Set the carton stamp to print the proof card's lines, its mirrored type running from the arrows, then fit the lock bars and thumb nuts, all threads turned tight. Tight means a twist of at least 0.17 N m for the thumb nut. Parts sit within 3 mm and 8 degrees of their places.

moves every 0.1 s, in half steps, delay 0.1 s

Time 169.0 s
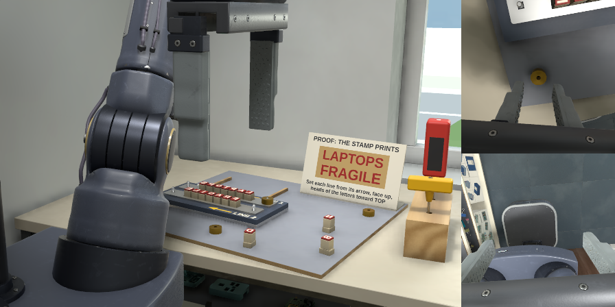C514 R501524362500600500458500409110e425468344 L456591543500600500567500425035e476472498

hold
L498502499
L500514500
L501528498
L501540498e509520533
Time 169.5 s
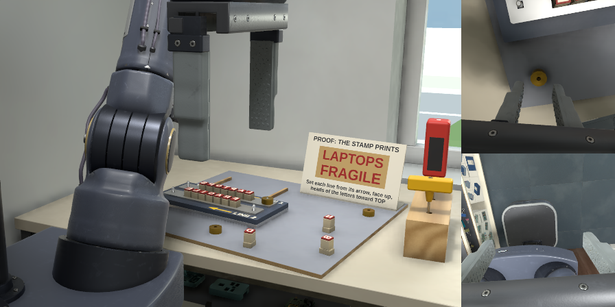C514 R501524362500600500458500409110e425468344 L456593543500600500566500425035e476473499

L500542497500498500500
L498536499
L498526499502500501478
L500514500
hold
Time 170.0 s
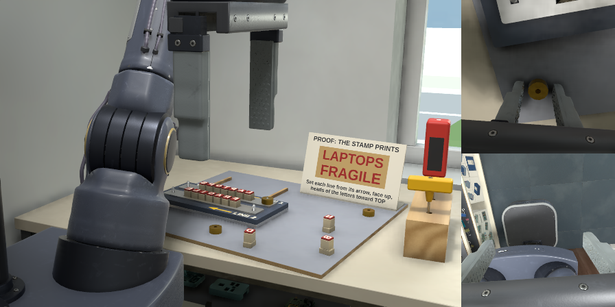C514 R501524362500600500458500409110e425468344 L456602543499600500567500426035e477477507

hold
hold
hold
hold
hold
L498488499500488500500
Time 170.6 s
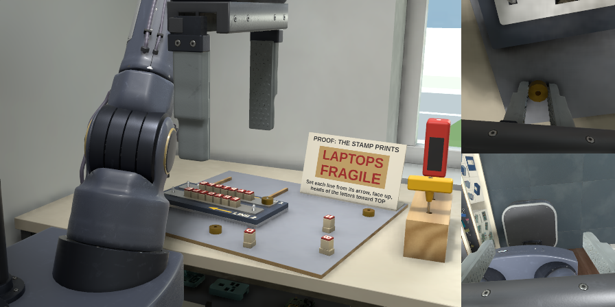C514 R501524362500600500458500409110e425468344 L456603543499600500567500425023e477478507

L498474499500472500500
L498454499500448497500
L502440504500426497500
L515446526500406500500
L530466551499392502500
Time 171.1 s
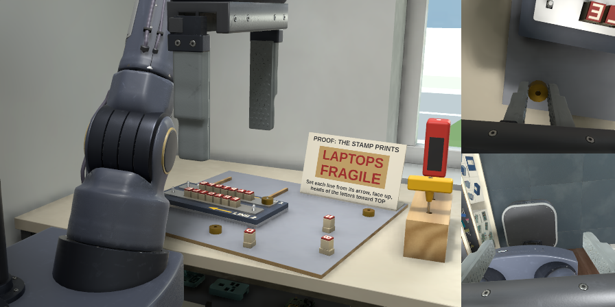C514 R501524362500600500458500409110e425468344 L456593544500600500592500461023e478474500

L543486573497386500500
L550496584498384499500
L555500587500380500500
L553500586502380501500
L549502578502388501500e529538540
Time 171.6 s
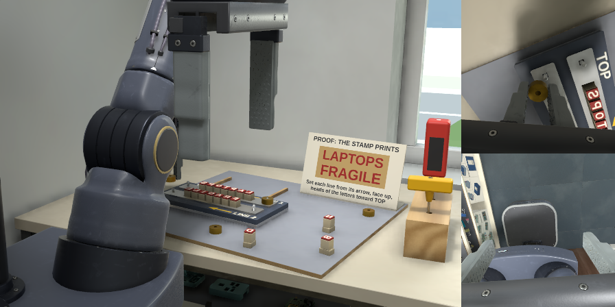C514 R501524362500600500458500409110e425468344 L469590564500600499581501558023e484479506

L540506565501404498500e526536535
L522512539501430498500
L510516516501454498500
L500510503502478501500
L498502499502492501500
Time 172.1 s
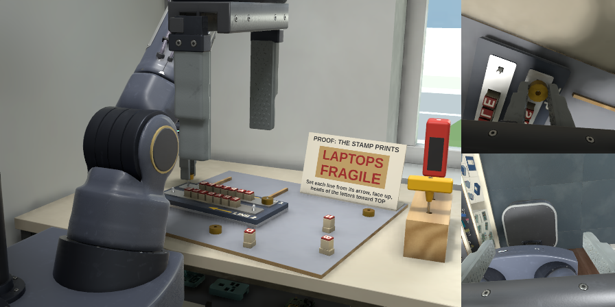C514 R501524362500600500458500409110e425468344 L476593575500600499529501596023e490487515

hold
hold
L497500497500498500500
L497502497500486497500
L497504497500470497500
L497506497500462500500
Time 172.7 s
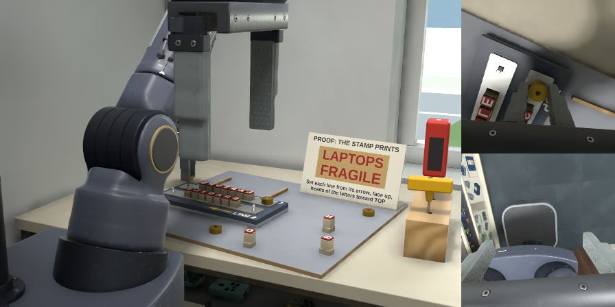C514 R501524362500600500458500409110e425468344 L476594575500600499524501597023e491488515

L498508499500460500500
L498508499500458500500
L498508499500458500500
L498506499500460500500
L498504499500460500500
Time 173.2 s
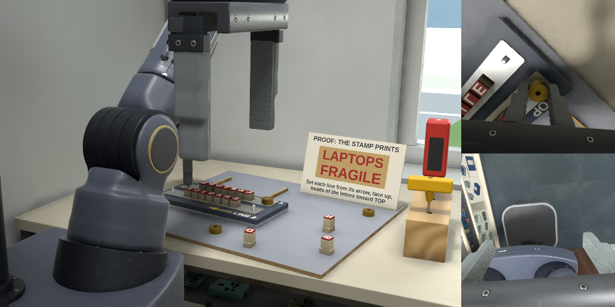C514 R501524362500600500458500409110e425468344 L476596575501600499487501599023e493490516

L498502499500460500500
L498498499500504500500
hold
hold
hold
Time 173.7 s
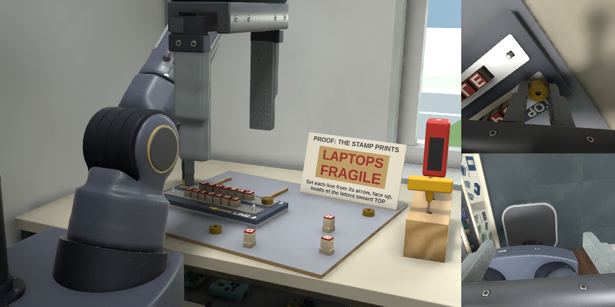C514 R501524362500600500458500409110e425468344 L476596575501600499476501597023e494490516

hold
L498498499500548500500
L498498499500594500500
L498498499501614498500
L498498499501614498500
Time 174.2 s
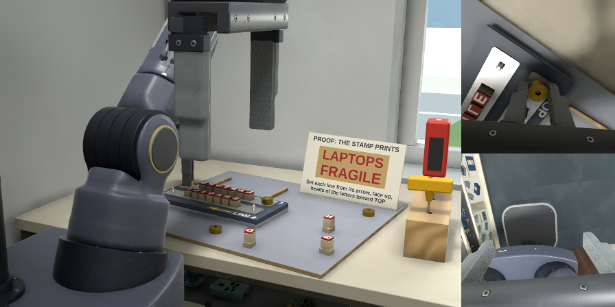C514 R501524362500600500458500409110e425468344 L476596575500600499518501598023e492490516

L498498499501616498500
L498498499501616498500
L498498499501614498500
L498498499501614498500
L498498499503616497500
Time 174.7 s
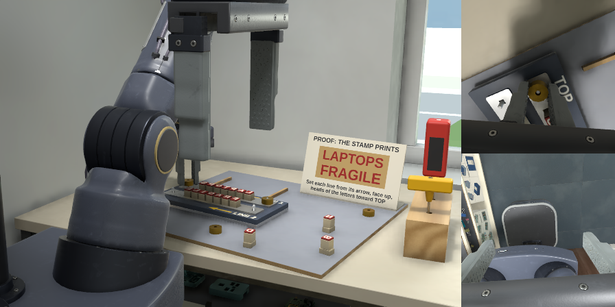C514 R501524362500600500458500409110e425468344 L476596575500600499594500534023e487488516

L498498499503614497500
L498498499501618498500
L498498499501618498500
L498498499501618498500
L498498499501618498500
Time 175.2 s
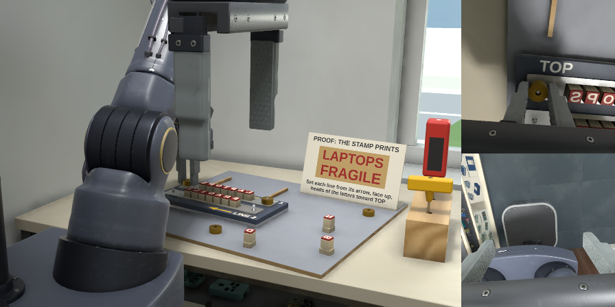C514 R501524362500600500458500409110e425468344 L476596575501600500577499436023e482486517

L497498497501614498500e473496504
L497498497501616498500
L497498497501616498500
L497498497500618500500
L498498499501614498500e493500502
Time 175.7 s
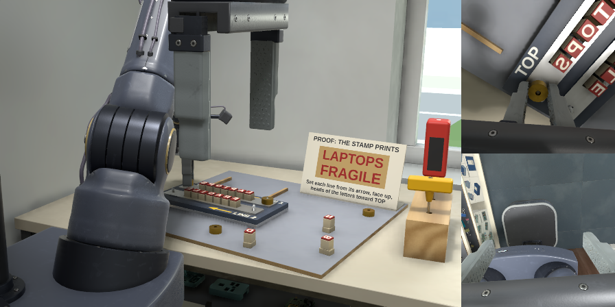C514 R501524362500600500458500409110e425468344 L476597575501600499484500401023e476485517

L498498499501616498500e503500500
L498498499503618500500
L498498499503610500511
L498498499503582500500
L498498499501548498500
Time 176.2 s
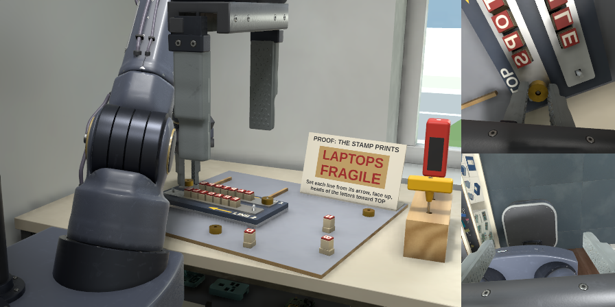C514 R501524362500600500458500409110e425468344 L476597575501600499408500461023e474485518

L498498499500520500500
hold
hold
hold
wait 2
L498498499500452500500
